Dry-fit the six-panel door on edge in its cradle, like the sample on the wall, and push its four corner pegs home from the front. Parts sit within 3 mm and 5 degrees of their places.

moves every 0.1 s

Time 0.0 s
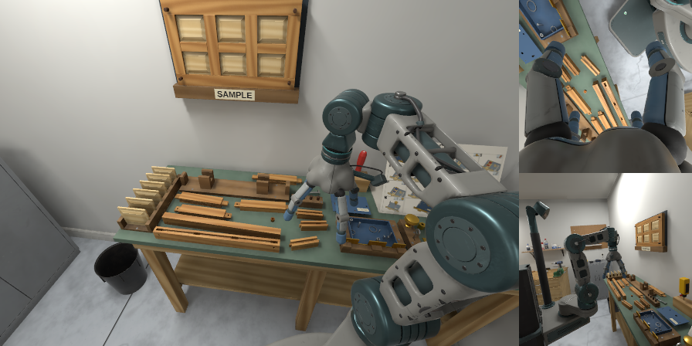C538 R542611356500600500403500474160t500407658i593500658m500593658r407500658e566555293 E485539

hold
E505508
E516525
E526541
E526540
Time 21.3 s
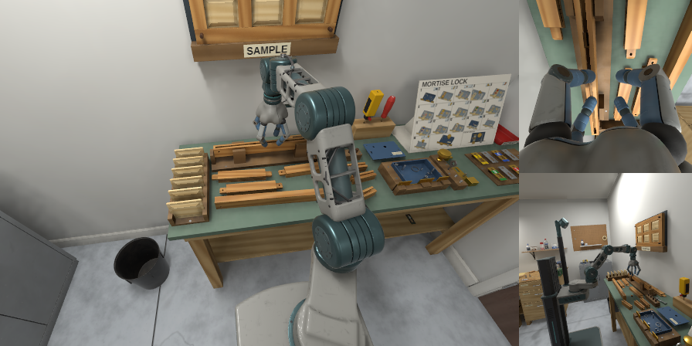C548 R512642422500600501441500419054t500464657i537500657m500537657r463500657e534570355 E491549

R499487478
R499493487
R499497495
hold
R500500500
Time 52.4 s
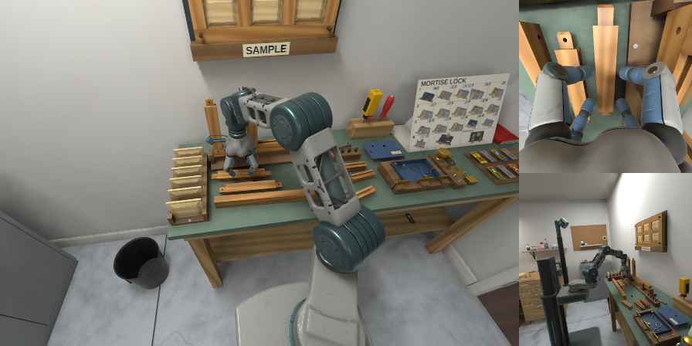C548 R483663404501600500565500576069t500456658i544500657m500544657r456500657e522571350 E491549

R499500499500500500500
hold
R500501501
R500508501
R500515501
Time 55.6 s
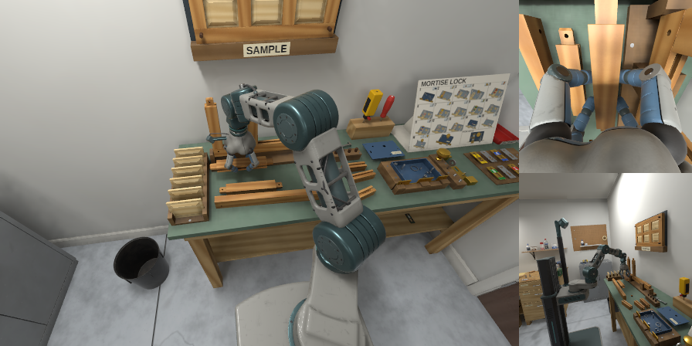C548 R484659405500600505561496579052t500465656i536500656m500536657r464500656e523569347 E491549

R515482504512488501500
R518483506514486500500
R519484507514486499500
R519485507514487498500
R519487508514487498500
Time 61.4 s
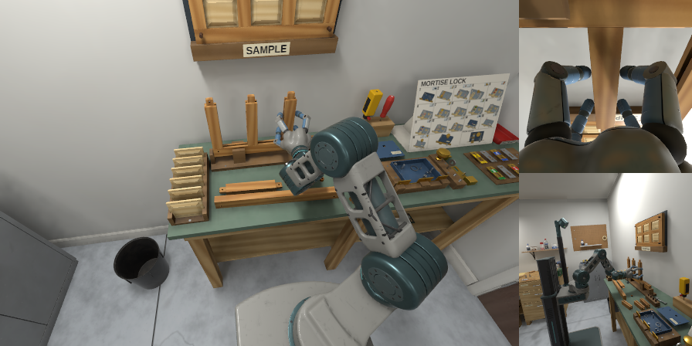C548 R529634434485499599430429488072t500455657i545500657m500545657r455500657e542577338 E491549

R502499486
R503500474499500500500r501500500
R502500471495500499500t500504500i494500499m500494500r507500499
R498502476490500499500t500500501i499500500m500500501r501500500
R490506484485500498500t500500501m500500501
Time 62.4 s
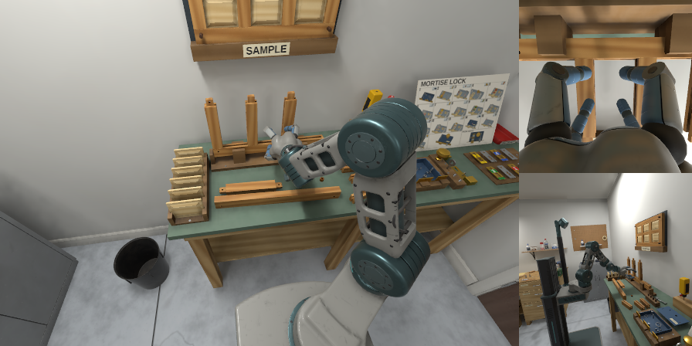C548 R518641418486543589426435520070t500456657i544500657m500545657r456500658e547559322 E491549

R479510491480500497500
R480510489480500497500
R481510488480500498500
R483510487481500498500
R484510486481500498500
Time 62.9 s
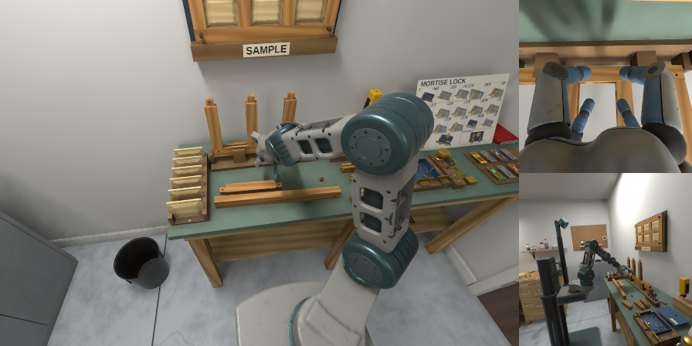C548 R508647411489572568424450541070t500456657i545500657m500545657r456500658e547556321 E491549

R484510486480500497500
R484510485480500497500
R484510485481501497500
R485509484481501497500
R486508483481500497500
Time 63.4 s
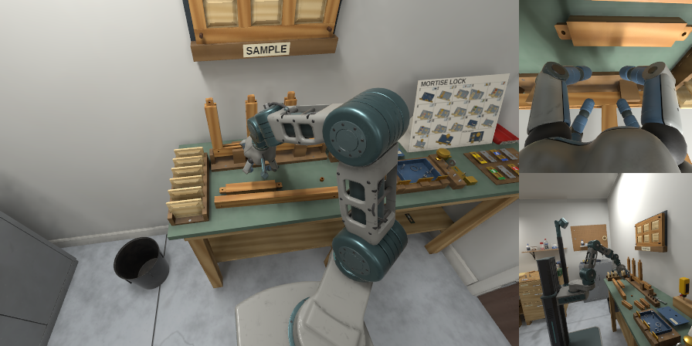C548 R499653402494592539422472555070t500456657i545500657m500545657r456500658e542557326 E491549

R487507483481500498500
R487505483480501498500
R489505484480501497500
R491505485481500497500
R494509486481500497500
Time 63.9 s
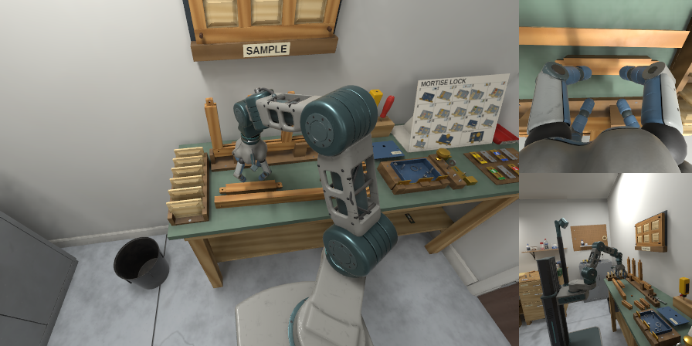C548 R493656392499600504421497561070t500456657i545500657m500545657r456500658e534560335 E491549

R496513489482501497500
R498516495486501498500
R500515498490500499500
R501510499494500500500
hold
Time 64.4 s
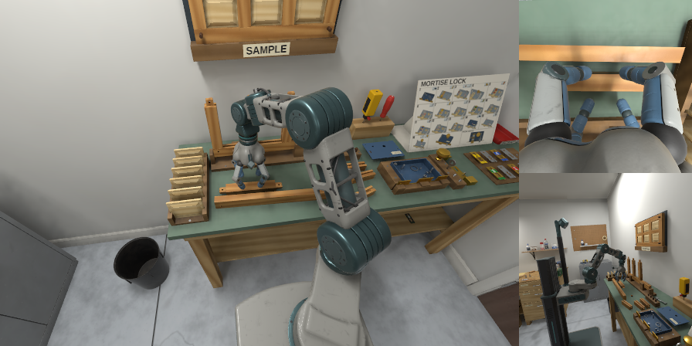C548 R493662389502599484422512561070t500456657i545500657m500545657r456500658e529567346 E491549

hold
hold
R500507501
R500515501
R500518500
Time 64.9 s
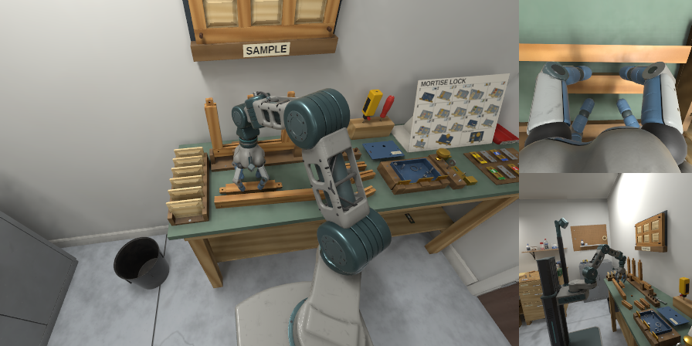C548 R493666389502599484422511561070t500456657i545500657m500545657r456500658e528568347 E491549

R500518500
R500517500
R500515500
R500509500
hold
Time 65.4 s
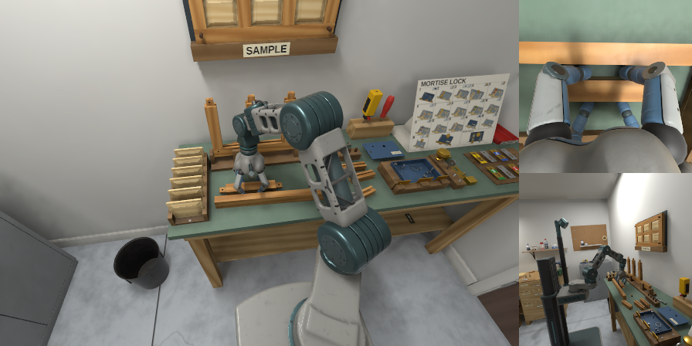C548 R493673389502599484422511561070t500456657i545500657m500545657r456500658e526571349 E491549

hold
Rt500505500i495500500m500495500r505500500
hold
Rt500505500i495500500r505500500
Rt500499500i495500500m500496500r505500500
Rt500501500i498500500m500499500r502500500
Rt500511497i485500495m500485496r516500495
Rt500521492i471500488m500472489r529500488
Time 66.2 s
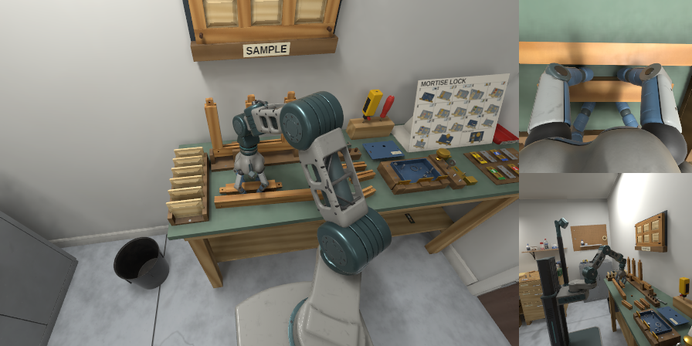C548 R493673389502599484422511561060t500461657i539500658m500539657r461500658e527571349 E491549

Rt500526489i462500482m500463482r538500481
R500498500i465500483
R500487500t500522491
R500475500m500465483r535500483
R500470500
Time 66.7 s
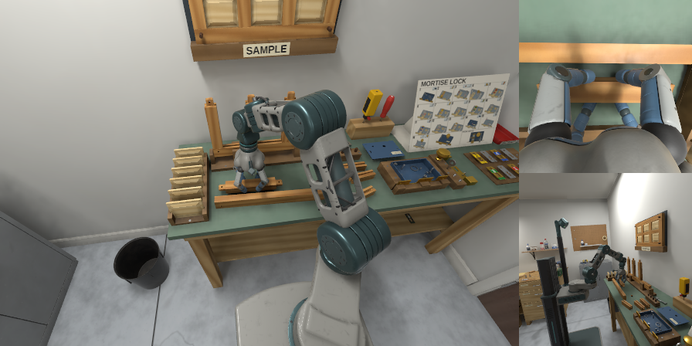C548 R493668389502599484422511561055t500463656i536500656m500537657r463500657e528569348 E491549

R500473500
R500484500
Re503502499
hold
hold
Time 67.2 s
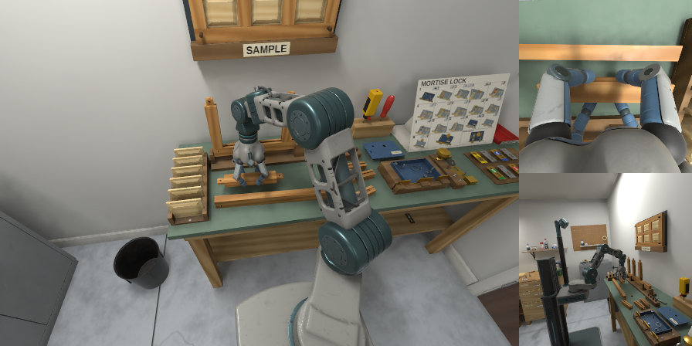C548 R493661389502599484422511561055t500463656i536500656m500537657r463500657e529567346 E491549

R502487501503497500500
R506475502507494501500
R516472505511491501500
R524475510513489500500
R529481514514488500500
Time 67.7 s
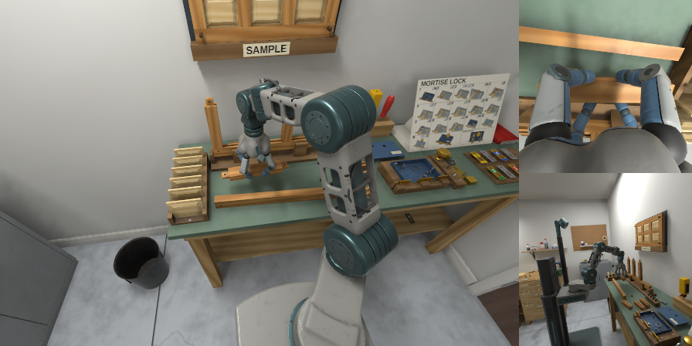C548 R499650392502600499415502552055t500463656i536500656m500537657r463500657e536561337 E491549

R531487515515488499500
R533492516515488498500
R532494516515487498500
R532496516515487497500
R532497516515488496500
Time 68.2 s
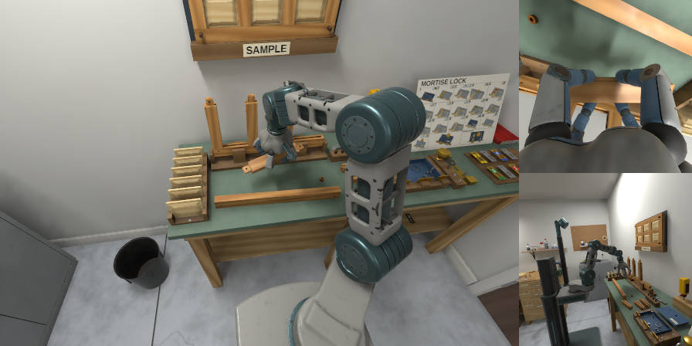C548 R516646402501596527405493529055t500463656i536500656m500537657r463500657e548556326 E491549

R530497515515489496500
R529497515515489495500
R528496515515489495500
R527496516515489494500
R526494515515489493500
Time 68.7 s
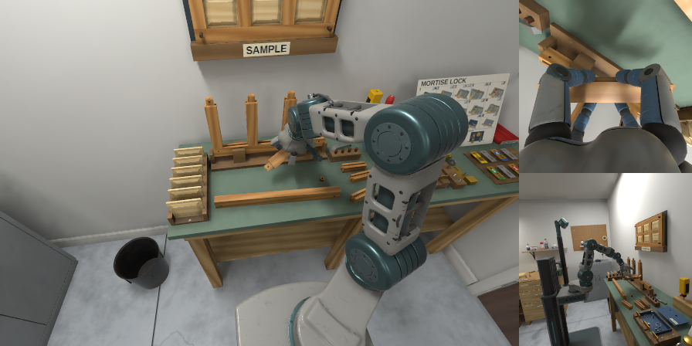C548 R532644411501585552400497506055t500463656i536500656m500537657r463500657e556554319 E491549

R525493515515490493500
R523492515515490493500
R522491515515490492500
R522489515516491492500
R521488515516492491500
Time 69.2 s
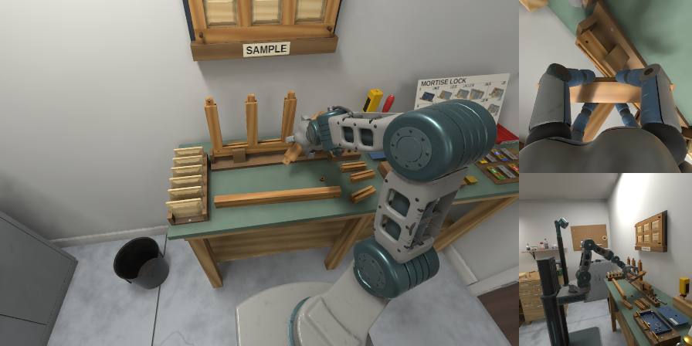C548 R544639420500567574401512488055t500463656i536500656m500537657r463500657e562554315 E491549

R520488514515493491500
R518487514515493490500
R518486514515493490500
R517485515515494490500
R516484515515495489500
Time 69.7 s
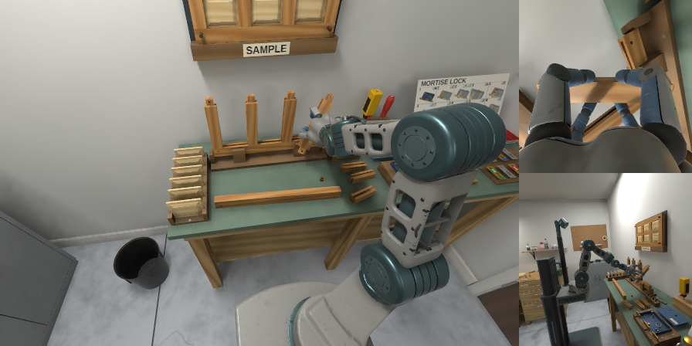C548 R554632427499547588407532482055t500463656i536500656m500537657r463500657e565555316 E491549

R515484514515495489500
R513484513515496489500
R513485513516497488500m499465483
R510488513516497488500m499464483
R510491511515498488500m499464483
